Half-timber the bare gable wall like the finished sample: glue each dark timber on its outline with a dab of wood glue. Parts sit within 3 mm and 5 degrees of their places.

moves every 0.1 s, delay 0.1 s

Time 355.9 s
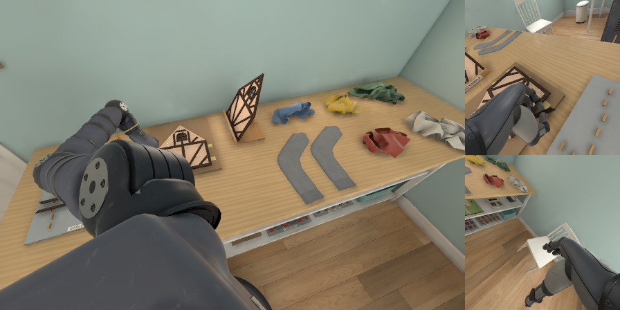C550 R625556169500600500582500557096t515488623i521606624m504606625r487607622l472604602e547530106 L415646365480595475405488530000t517465606i519445608m506457569r490459561l479460555e406582314 E555550

L512501496494537497500e508489523
L512500496494537497500e506481524
L512501496494536496500e506481521
L511502496495536495500
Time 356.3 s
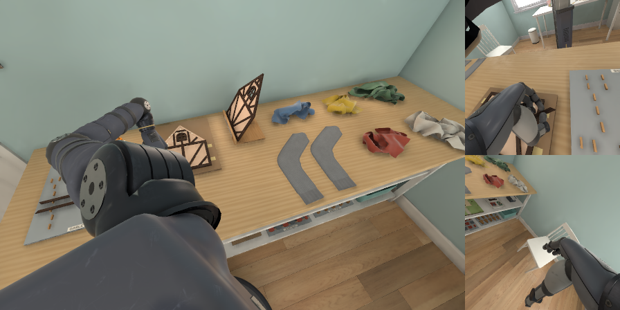C550 R625556169500600500582500557096t515488623i521606624m504606625r487607622l472604602e547530106 L420647363471594481435496576000t517465606i519445608m506457569r490459561l479460555e408575323 E555550

L512502498496536495500
L512503499496536495500e507483518
L511504499497537495500e506479518
L511505500498537494500
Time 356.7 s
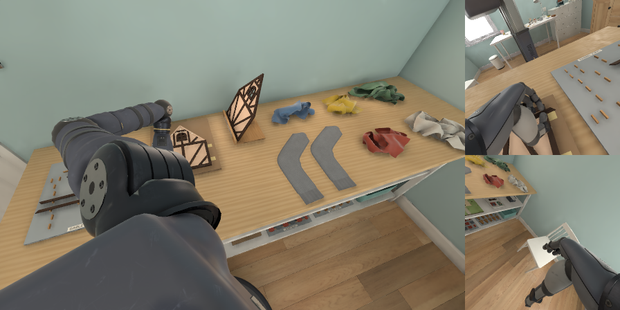C550 R625556169500600500582500557096t515488623i521606624m504606625r487607622l472604602e547530106 L425648363470595491485505599000t517465606i519445608m506457569r490459561l479460555e411569330 E555550

L511507501499535494500
L509510502499532495500
L508511502499527496500
L505507502500516497500
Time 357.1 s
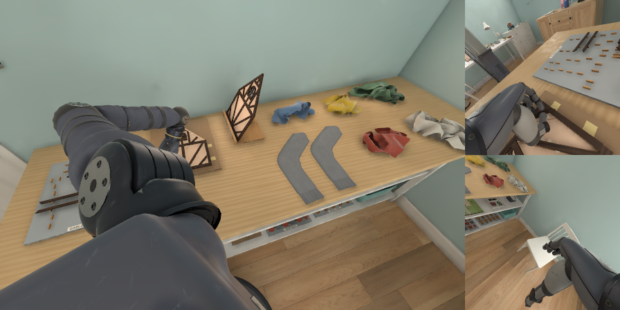C550 R625556169500600500582500557096t515488623i521606624m504606625r487607622l472604602e547530106 L429652364476597503536506593000t517465606i519445608m506457569r490459561l479460555e413566334 E555550

L502503501
hold
hold
L499501499
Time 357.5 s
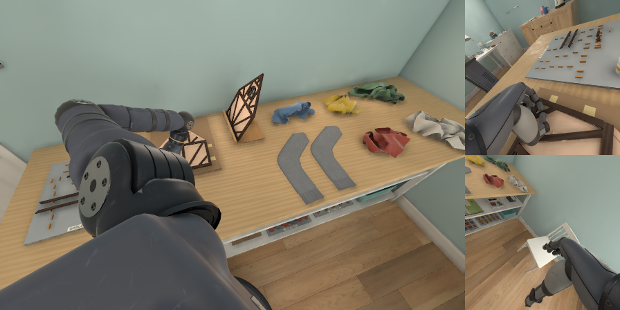C550 R625556169500600500582500557096t515488623i521606624m504606625r487607622l472604602e547530106 L430653364478597505544505590000t517465606i519445608m506457569r490459561l479460555e413566334 E555550

L499503499500499500500
L499504500
L500504500
L500503499
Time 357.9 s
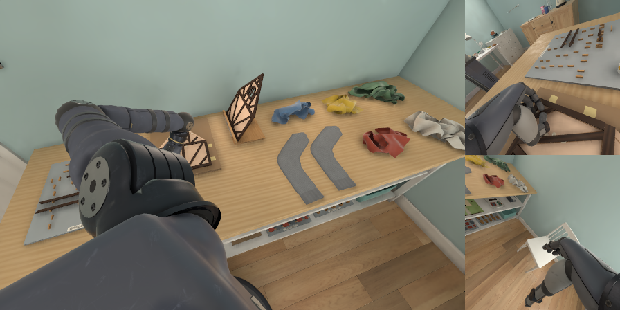C550 R625556169500600500582500557096t515488623i521606624m504606625r487607622l472604602e547530106 L430655364478597505543505590000t517465606i519445608m506457569r490459561l479460555e413566334 E555550

hold
L499501499
L499502499
hold
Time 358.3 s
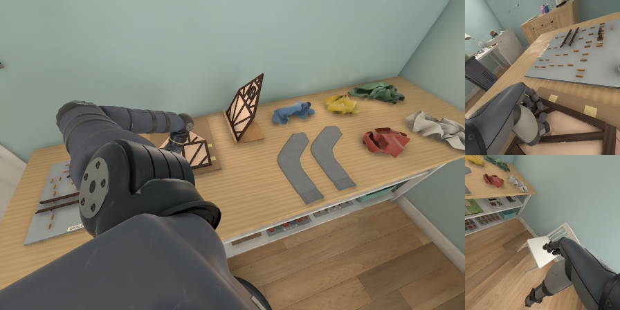C550 R625556169500600500582500557096t515488623i521606624m504606625r487607622l472604602e547530106 L430655364478597505543505590000t517465606i519445608m506457569r490459561l479460555e413567334 E555550

L500501500
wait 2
Lt500499500i500501499
Lt500501500i500501500
Lt500502500i500498500
Lt500503500i500497500
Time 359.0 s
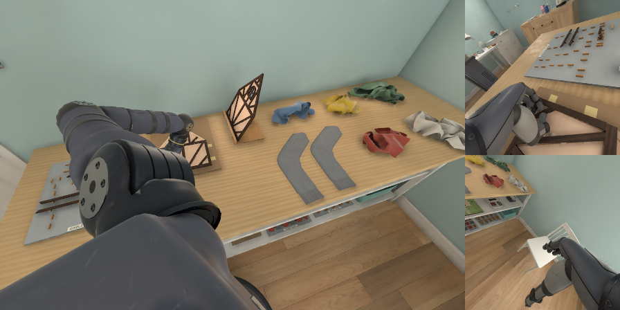C550 R625556169500600500582500557096t515488623i521606624m504606625r487607622l472604602e547530106 L430655363478597505543505590000t517466606i519445608m506457569r490459561l479460555e413567334 E555550

Lt500504500i499495500
hold
hold
Lt500502501i500498501
L500498501
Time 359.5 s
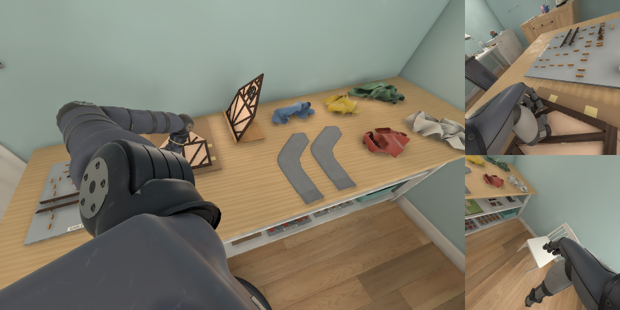C550 R625556169500600500582500557096t515488623i521606624m504606625r487607622l472604602e547530106 L430655363478597505543505590006t517469606i518441608m506457569r490459561l479460555e413567334 E555550

L500494501501500500500
L502493505503500499500t500499500i499498500m500500502r500500501l500500501
L505496509506501497500t500497500m500500503r500500502l500501502
L506499510506501497500m500500504r500501504l501501503
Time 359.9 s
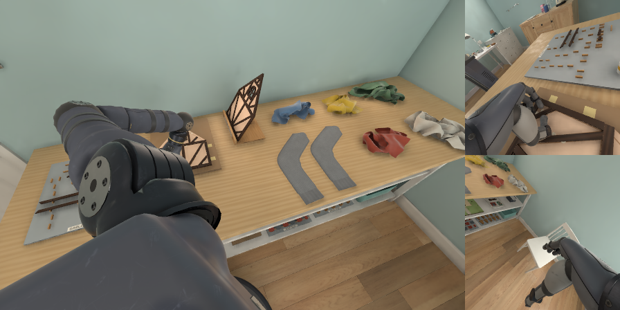C550 R625556169500600500582500557096t515488623i521606624m504606625r487607622l472604602e547530106 L430653365479598508544502590007t517470606i518439608m506457570r490459561l478460555e412566332 E555550

L503501505503501499500m500500502
L501503502m500500502l500500502
L500505500m500500502r500500502l500500502
L500504500i500501499
